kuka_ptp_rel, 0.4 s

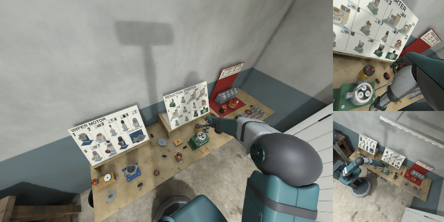R joints -51 41 100 2 1, 438 491 268, 0 1 -100, 64 77 1, 72, tips 15 -13 123, 15 105 124, 6 44 74. Torso joints 834. Base. Head 62 50. Camera -24 241 961, 30 57 -77, 88 -47 0

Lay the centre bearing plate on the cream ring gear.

PTP_REL {A1 -3.34, A2 -3.32, A3 8.07, A4 -4.76, A5 0.05}
GRIP(44.9)
SET_thumb({thumb_x 0.0, thumb_y 17.8, thumb_z -1.8})
SET_index({index_x -0.1, index_y -19.9, index_z -5.1})
